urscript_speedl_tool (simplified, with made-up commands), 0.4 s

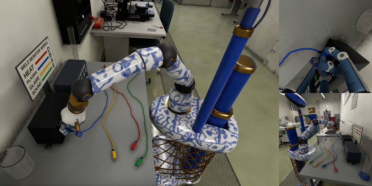R -263 584 419, -40 92 2, -92 -40 5, 20, tips 0 29 102, 12 -2 149, -12 -1 148. Base. Camera 650, 5 65 76, 100 -7 0

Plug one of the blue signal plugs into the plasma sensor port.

speedl(in_tool([0.000, 0.001, 0.001, 0.00, -0.01, 0.01]), a=5)
rq_move(207)
set_thumb([0.000, 0.000, 0.000])
set_index([0.039, 0.001, 0.005])
set_middle([-0.040, 0.002, 0.007])
set_base([0.000, 0.000, 0.000])
